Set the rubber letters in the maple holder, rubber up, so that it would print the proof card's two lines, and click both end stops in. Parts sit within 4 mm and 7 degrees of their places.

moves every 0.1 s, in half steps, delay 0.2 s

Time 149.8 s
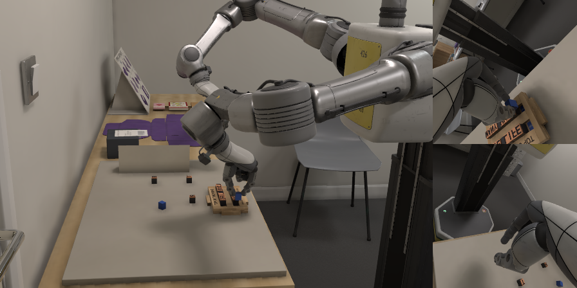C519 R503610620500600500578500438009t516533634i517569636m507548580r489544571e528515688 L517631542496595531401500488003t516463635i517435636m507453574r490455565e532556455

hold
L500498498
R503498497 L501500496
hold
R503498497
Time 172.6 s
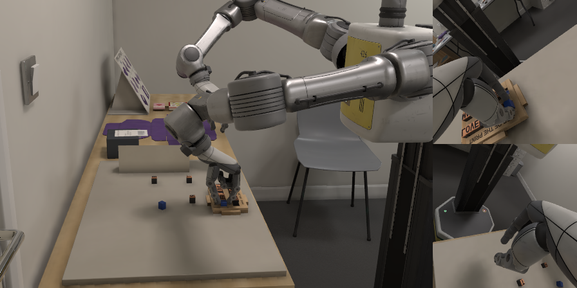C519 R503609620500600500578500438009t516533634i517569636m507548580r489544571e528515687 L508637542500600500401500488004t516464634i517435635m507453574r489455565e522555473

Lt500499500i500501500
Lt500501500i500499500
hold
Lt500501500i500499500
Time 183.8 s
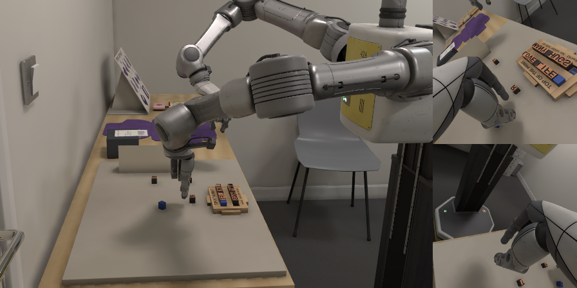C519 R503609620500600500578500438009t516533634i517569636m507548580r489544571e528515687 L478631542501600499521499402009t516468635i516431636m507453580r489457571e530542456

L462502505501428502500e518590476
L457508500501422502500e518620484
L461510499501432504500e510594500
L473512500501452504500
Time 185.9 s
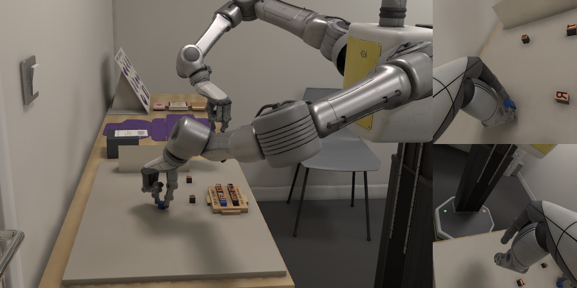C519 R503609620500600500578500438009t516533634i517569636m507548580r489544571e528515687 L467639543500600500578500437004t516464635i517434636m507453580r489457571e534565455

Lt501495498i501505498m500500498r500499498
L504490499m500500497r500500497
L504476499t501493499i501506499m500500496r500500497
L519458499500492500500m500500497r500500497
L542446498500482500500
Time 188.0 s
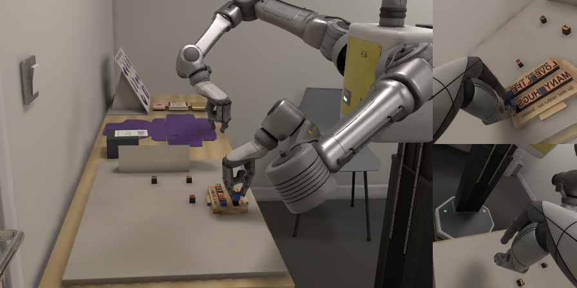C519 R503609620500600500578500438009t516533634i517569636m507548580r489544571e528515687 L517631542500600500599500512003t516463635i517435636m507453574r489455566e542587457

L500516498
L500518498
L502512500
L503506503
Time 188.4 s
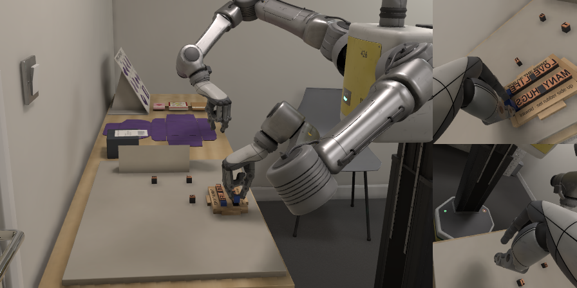C519 R503610620500600500578500438009t516533634i517569636m507548580r489544571e528515687 L516633542500600500599500512003t516463635i517435636m507453574r489455566e543588457

L501504502
L501506502
L502508500
L502510499
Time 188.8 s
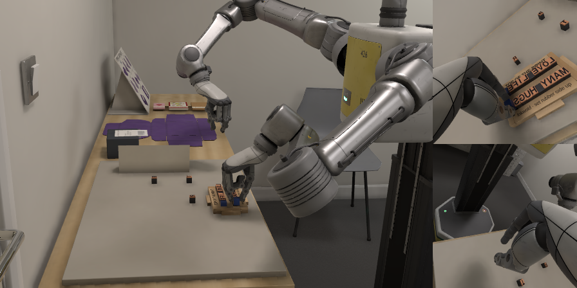C519 R503609620500600500578500438009t516533634i517569636m507548580r489544571e528515687 L516635543500600500599500512003t516463635i517435636m507453574r489455566e543589457

L502508499
L502506499
hold
hold
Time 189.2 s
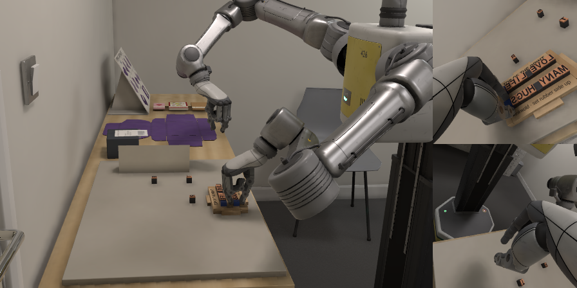C519 R503609620500600500578500438009t516533634i517569636m507548580r489544571e528515687 L516637543500600500599500512003t516463635i517435636m507453574r489455566e543590457

Lt501495499i501505499
Lt500498500i500502500
Lt500501500i500499500
hold
Lt500501500i500499500
Lt500501500i500499500
Lt499503500i499496500
Lt499506499i499494499m500500502r500500502
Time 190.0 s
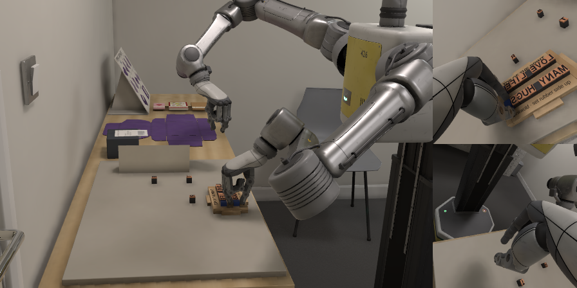C519 R503610620500600500578500438009t516533634i517569636m507548580r489544571e528515687 L516637543500600500599500512005t516464635i517434636m507453574r489455566e543590457

Lr500501503
Lm500499503r500501504
L500498498t500500499i499496500m500500502
L500492498t500498500m499500502r500500502
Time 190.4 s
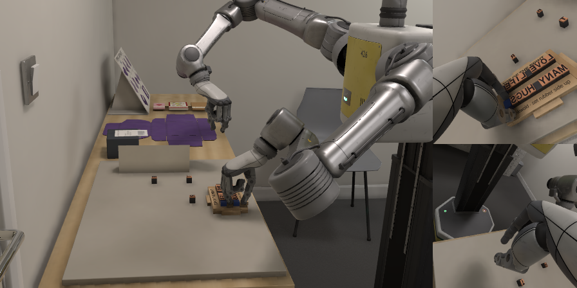C519 R503609620500600500578500438009t516533634i517569636m507548580r489544571e528515687 L517637543500600500599500512011t515470634i517431635m507453575r489456568e544590457

L500486498i499497501m499500502
L500480498m500500502e492486500
L500480498t500499500m500500502e490484500
L500486498i500502500m500500502
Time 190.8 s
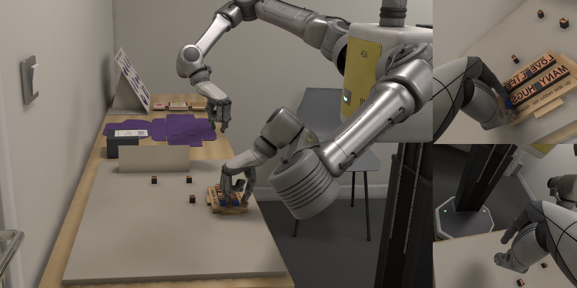C519 R503610620500600500578500438009t516533634i517569636m507548580r489544571e528515687 L516635543500600500599500512012t515468634i516428635m507453578r489456571e543589457

L501494496i500504500
hold
Li500502500
hold
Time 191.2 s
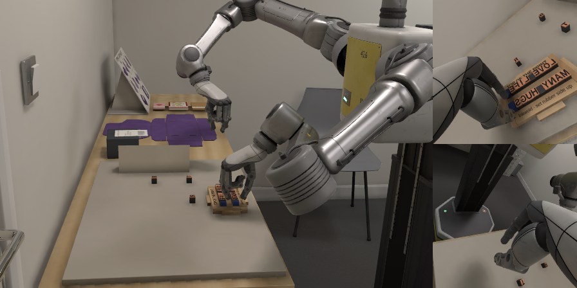C519 R503609620500600500578500438009t516533634i517569636m507548580r489544571e528515687 L516633542500600500599500512010t516468634i516430636m507453580r489456571e542587457

hold
Lt501497500i501505500
Lt501495500i501506500
Li501506500
Lt501496500i501506500
Lt501496500i501506500
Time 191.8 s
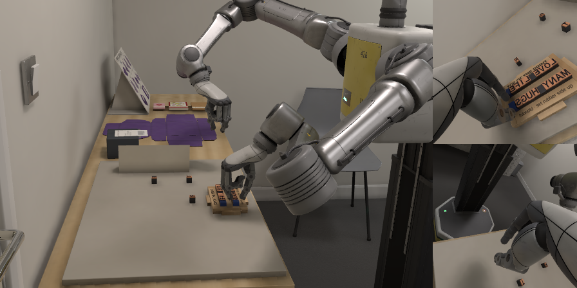C519 R503609620500600500578500438009t516533634i517569636m507548580r489544571e528515687 L516633542500600500599500512003t516464634i517437636m507453580r489456571e542587457

Lt500496500i500506500
Lt501496500i500505499
Lt501496500
L502502499t501496500
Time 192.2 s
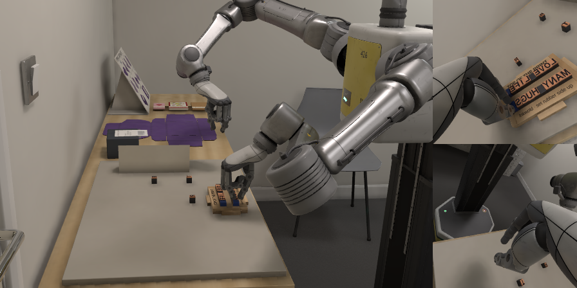C519 R503609620500600500578500438009t516533634i517569636m507548580r489544571e528515687 L516633542500600500599500512000t517459634i518443636m507453580r489456571e542587457

L502510499t500498499i500502499
L502516499t500496498i501505498m500500497r500500498
L502520500r500500497
L502524499t501492497i502509497m500500496r500500497
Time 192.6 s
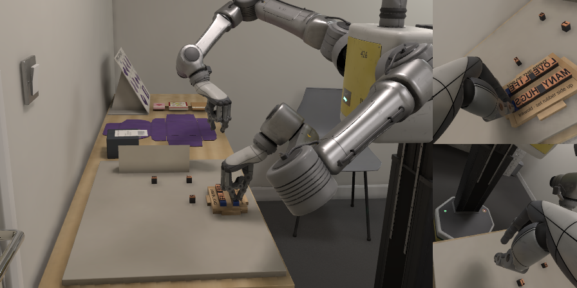C519 R503609620500600500578500438009t516533634i517569636m507548580r489544571e528515687 L516635542500600500599500512000t517457634i518444635m507453580r489456570e543588457

L504534499t501491497i502510497r500500498
L504536499t501490497i502511496m500500498r500499498
Lt501488497i502512496m500500498
Lt501487496i502513495r500500498
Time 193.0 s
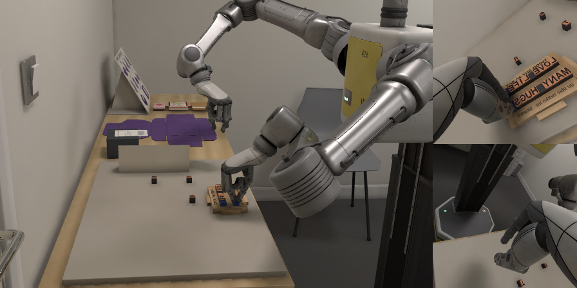C519 R504609620500600500578500438009t516533634i517569636m507548580r489544571e528515687 L516635542499600500599501512000t517457634i518445635m507453576r489456567e543589456

Lt501486496i502514495m500500498r500500499
L504528499t501486495i502515494r500500499
L504516499t501484494i503516493
L502506499t501484494i503518493m500500499r500499499e497496503
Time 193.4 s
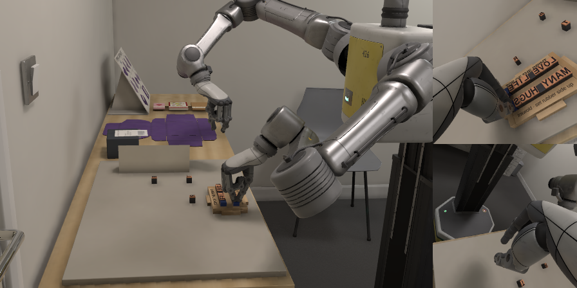C519 R504610620500600500578500438009t516533634i517569636m507548580r489544571e528515687 L516635542499600500599501512000t517456634i518445636m507453573r489455565e543589456

L504498499t502482494i504519492
L504496501t502481493i503520491m500500498r500500498
L504496501t502480492i503520491
Lt502478491i504521490r500500499
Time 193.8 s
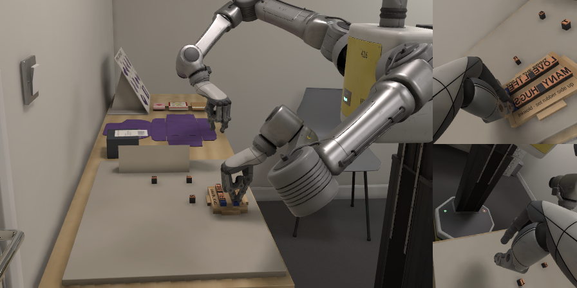C519 R503610620500600500578500438009t516533634i517569636m507548580r489544571e528515687 L516635542500600500599500512000t517457634i518446635m507453572r489455564e543588457

Lt502477491i504522490m500499499r500499499
Lt503476490i505523489
Lt502480491i504520490
Lt500492496i501507496m500501504r500501504
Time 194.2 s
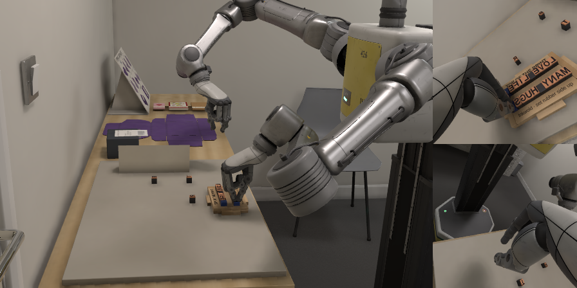C519 R503609620500600500578500438009t516533634i517569636m507548580r489544571e528515687 L516635542500600500599500512000t517457634i518445635m507452570r489454562e543588457

Lt499505499i499492499m500500506r500501506
L502498499t498510500i498487500m500500507r500501506
Lt498511501i498487501m500500503r500501505
Lt499506501i499493501m500500502
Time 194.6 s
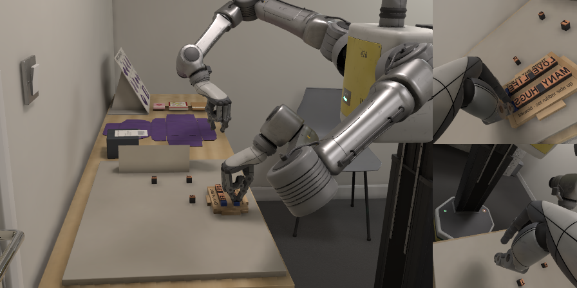C519 R503609620500600500578500438009t516533634i517569636m507548580r489544571e528515687 L516635542500600500599500512004t516464634i517436635m507452577r489455569e543588457

Lm500500502
hold
L502502500m500501501
L503506503m500501501
L503508503
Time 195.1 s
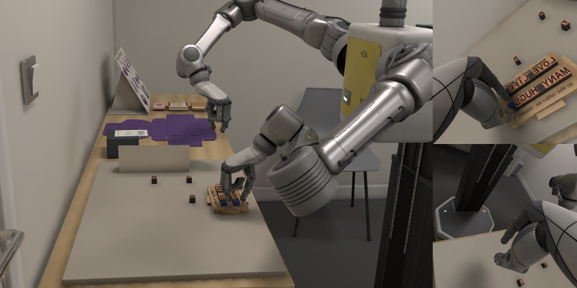C519 R503609620500600500578500438009t516533634i517569636m507548580r489544571e528515687 L516635542500600500599500512009t516467634i517432635m507452580r489456571e543588457

L502510500
L502508499
hold
hold
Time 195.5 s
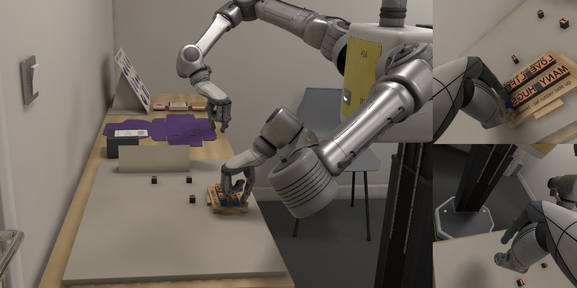C519 R503609620500600500578500438009t516533634i517569636m507548580r489544571e528515687 L516637543500600500599500512008t516467634i517433635m507453580r489456571e543589457

hold
Lt501496500i500502500
Lt501495500i500504500
Lt501495500
Lt500500499i501504500
Lt500496499i500503499
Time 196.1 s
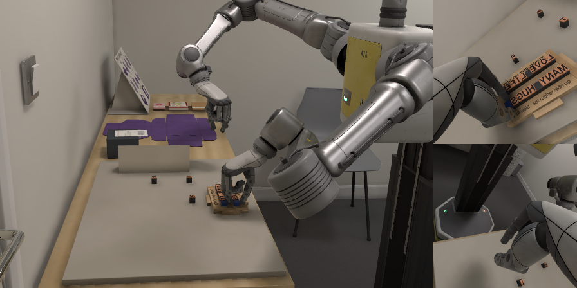C519 R503609620500600500578500438009t516533634i517569636m507548580r489544571e528515687 L516637543500600500599500512005t516465635i517435635m507453580r489456571e543590457

Lt501491497i501507497m500500497r500500498
Lt501487496i501510496r500500497
Lt501487497i502510497m500500496r500500497
L502496500t501488497m500500497r500500497
L502492500t501489497m500500497r500500497
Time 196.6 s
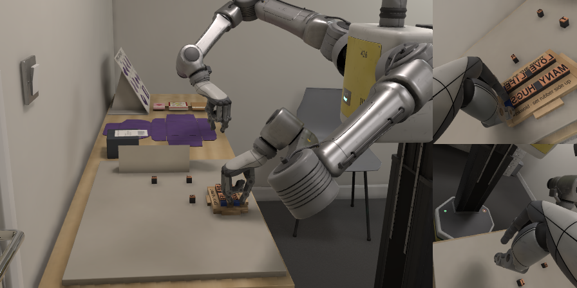C519 R503609620500600500578500438009t516533634i517569636m507548580r489544571e528515687 L516637543500600500599500512003t516463634i517436635m507453576r489456568e543590457

L502492500t501489497m500500497r500500497
Lt501489496m500500497r500499497
Lt501489496m500500497r500499497
Lt501489497m500500497r500499497
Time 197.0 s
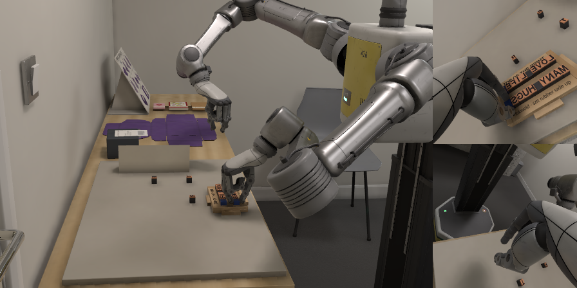C519 R503609620500600500578500438009t516533634i517569636m507548580r489544571e528515687 L516636543500600500599500512003t516463634i517435635m507453573r489455564e543589457

hold
Lt501490497m500500497r500499498
L502502499
L502504499
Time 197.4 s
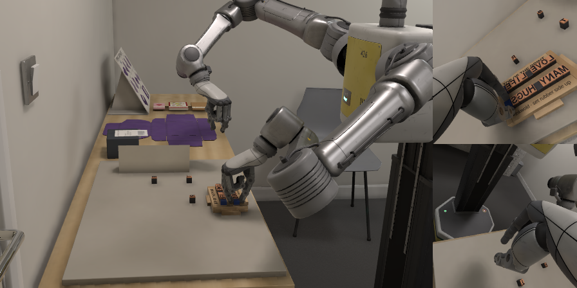C519 R503609620500600500578500438009t516533634i517569636m507548580r489544571e528515687 L516636543500600500599500512003t516463634i517435635m507453570r489454561e543589457

Lt501489497m500499499r500499500
L502500500
hold
hold
Lt501495498i501505498
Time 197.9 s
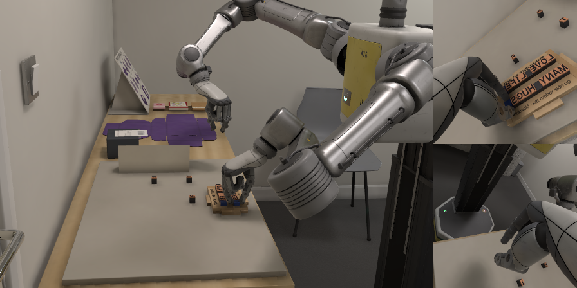C519 R503609620500600500578500438009t516533634i517569636m507548580r489544571e528515687 L516637543500600500599500512006t516465634i517434636m507452568r489453560e543590457

Lt500501500i500501500
Li500499500
hold
Lt500501500i500499500
Li500499500
Lt500502500i500498500
hold
Lt500502500m500500502r500502504
Li499500500r500502505
L500490498m500500502
L500476498m500500502
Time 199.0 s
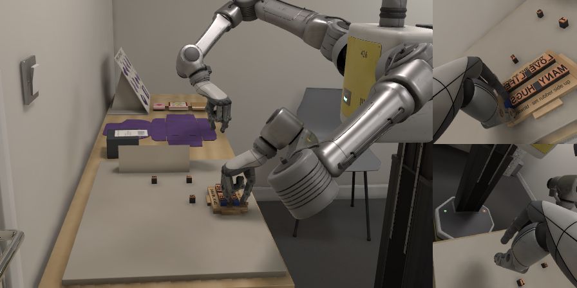C519 R503609620500600500578500438009t516533634i517569636m507548580r489544571e528515687 L516637543500600500599500512009t516467634i517432636m507452569r489455564e543590458

L502472499m500500502r500501503
L502482499m500502505r500501504
Lm499501504r500501504
Lr500500503
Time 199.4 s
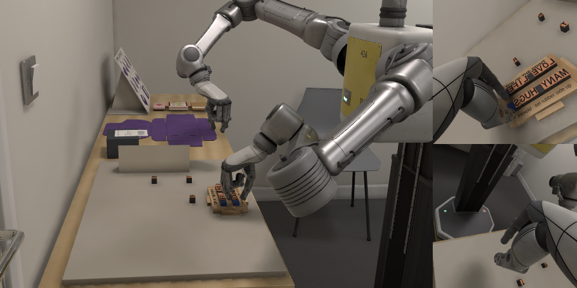C519 R503610620500600500578500438009t516533634i517569636m507548580r489544571e528515687 L516633543500600500599500512009t516467634i517432636m507452571r489456567e542588457

Lm500500502r500500502
Rt499496500i499504500 L501488496t500503500i500497500m500500502
Rt499493500i500507500 L499472489500504500500t499506500i500493500m500500502e496472484
Rt499490500i500510500m500499500 L496458483500508500500t499509500i500491500m500500502e496458476
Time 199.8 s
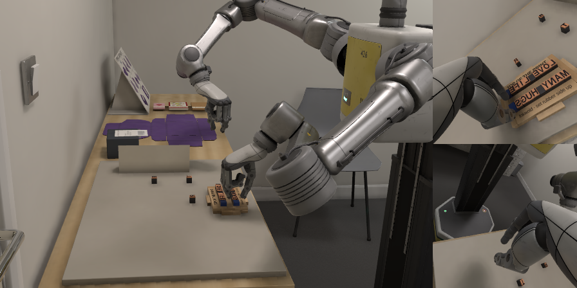C519 R503610620500600500578500438011t515532634i517570635m507548580r489544571e528515687 L516632543500600500599500512010t515468634i517431636m507453576r489456571e542588457

Rt498490500i500511500 L498452485500510500500t498510500i499489500m500500502e514498479
Rt498489500i499511500 L494450482500514500500t498511500i499489500m500500502e567604502
Rt498489500i499510500 L489450468500518500500t498511500i500489500m500500502e614676530
Rt498489500i500510500 L486452449500522502500t498511500i500490500m500500502e630686565
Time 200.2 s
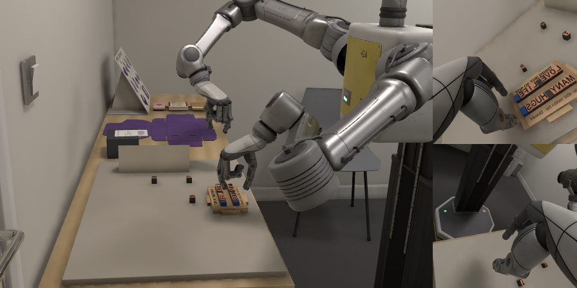C519 R503610620500600500578500438030t513519634i516583636m507547580r489544571e528515687 L515623540500600500600500504028t514480634i516418636m507453578r489456571e546591455

L484452440500524502500t499508500i500492500e614664607
L481454434498528501500e578616608
L475454418498538501500e541552551
L470456406498544501500e515482448
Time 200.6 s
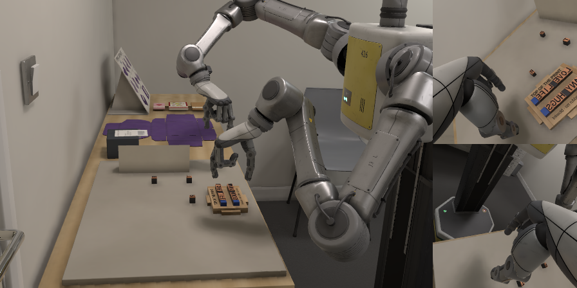C519 R503609620500600500578500438045t512508634i516593636m507547580r489544571e528515687 L511613529501600501599499486045t512491634i516407636m507453580r489456571e568623472

L475470418500538502500e511450400
L485484445500524502500e513448406
L496496474500512502500e512472451
Le504490483
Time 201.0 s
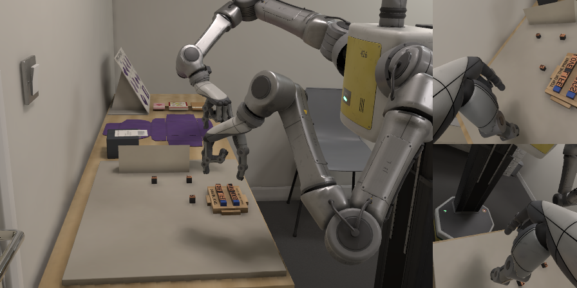C519 R503609619500600500578500438046t512508634i516593636m507547580r489544571e528515687 L506607514500600500592500461046t512492634i516406636m507453580r489456571e571618459

hold
hold
hold
hold
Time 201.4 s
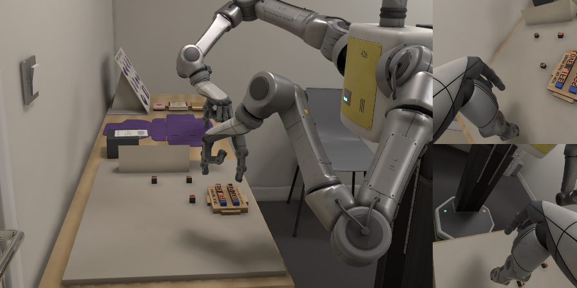C519 R503610620500600500578500438046t512508634i516593636m507547580r489544571e528515687 L506606513500600499592500460046t512492634i516406636m507453580r489456571e572616456

hold
hold
hold
hold
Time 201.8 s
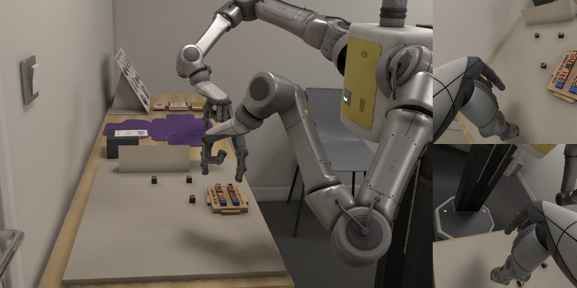C519 R503609620500600500578500438046t512508634i516593636m507547580r489544571e528515687 L506606513500600500592500460046t512492634i516406636m507453580r489456571e572616456

hold
hold
hold
hold
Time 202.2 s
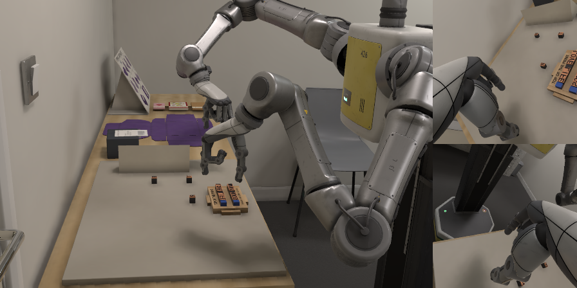C519 R503609620500600500578500438046t512508634i516593636m507547580r489544571e528515687 L506607513500600500592500460046t512492634i516406636m507453580r489456571e572616456

hold
